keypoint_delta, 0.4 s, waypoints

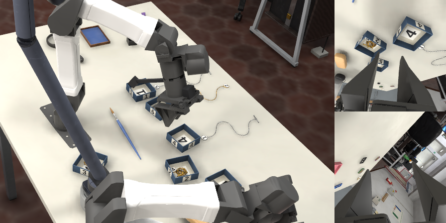R 346 968 786, 63 50 59, -29 -55 78, 75. L 113 980 1081, 30 93 -21, 59 -1 81, 38. Camera 1088, 7 66 75, 99 -10 0

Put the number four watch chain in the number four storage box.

R500500500 L528506437493498468479498494
